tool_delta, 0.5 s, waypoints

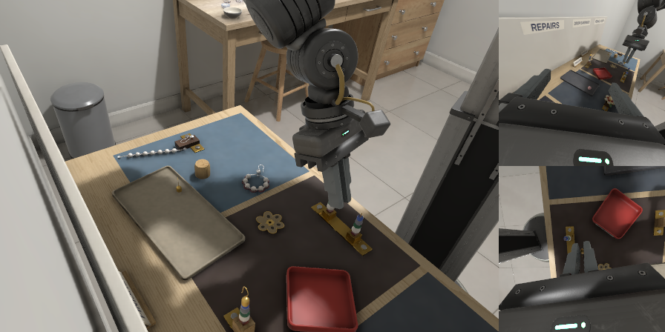R 153 397 399, 26 93 -28, -72 -1 -70, 9. L 359 293 14, -88 24 41, 43 7 90, 110. Base. Camera 507, 3 65 76, 100 -4 0

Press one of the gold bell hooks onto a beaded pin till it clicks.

R512468516506500488491 L500500500 B500500500
